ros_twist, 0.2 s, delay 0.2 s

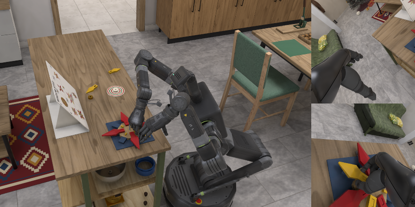R 471 20 815, 0 0 -100, 57 82 0, 13, tips 17 27 124, 16 65 125, 6 45 63, -10 42 56, -22 41 51. L 459 327 1083, 0 0 -100, -100 0 0, 96, tips 15 12 123, 21 -106 124, 4 -106 125, -13 -107 122, -28 -104 102. Base. Camera 719 1315 2103, -20 -75 -63, -98 21 5

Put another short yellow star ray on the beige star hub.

right_twist: {linear: {x: -0.001, y: 0.001, z: 0.052}, angular: {x: 0.00, y: 0.00, z: 0.00}}
right_gripper: {position: 0.023}
right_thumb: {thumb_x: -0.006, thumb_y: -0.001, thumb_z: 0.000}
right_index: {index_x: 0.000, index_y: 0.000, index_z: 0.000}
right_middle: {middle_x: 0.000, middle_y: 0.003, middle_z: 0.013}
right_ring: {ring_x: 0.003, ring_y: -0.002, ring_z: 0.000}
right_little: {little_x: 0.000, little_y: 0.000, little_z: 0.000}
left_twist: {linear: {x: 0.002, y: 0.000, z: -0.001}, angular: {x: 0.00, y: 0.00, z: 0.00}}
left_gripper: {position: 0.096}
left_thumb: {thumb_x: 0.000, thumb_y: 0.000, thumb_z: 0.000}
left_index: {index_x: 0.000, index_y: 0.000, index_z: 0.000}
left_middle: {middle_x: 0.000, middle_y: 0.000, middle_z: 0.000}
left_ring: {ring_x: 0.000, ring_y: 0.000, ring_z: 0.000}
left_little: {little_x: 0.000, little_y: 0.000, little_z: 0.000}
cmd_vel: {linear: {x: 0.000, y: 0.000}, angular: {z: 0.00}}
